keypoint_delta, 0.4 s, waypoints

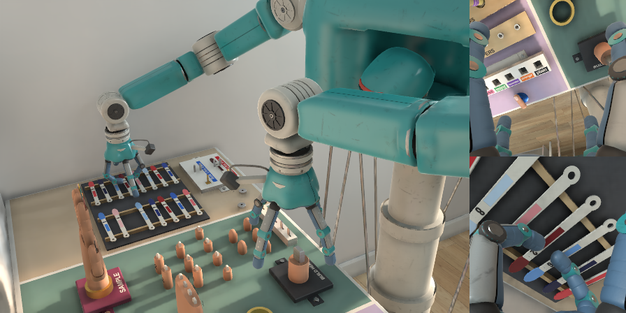R -317 646 1089, 1 100 0, -89 1 -46, 13, tips 0 -13 111, 93 0 111, 0 14 112, -96 0 109. L 66 455 584, 0 100 0, -72 0 69, 126, tips 0 73 123, 73 0 123, 0 -73 123, -73 0 123. Base. Camera 666, -2 47 88, 100 4 0

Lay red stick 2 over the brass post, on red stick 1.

R500511501495500497503500501t500500500i503500497m500500500r501500500 L500500500 B500500500
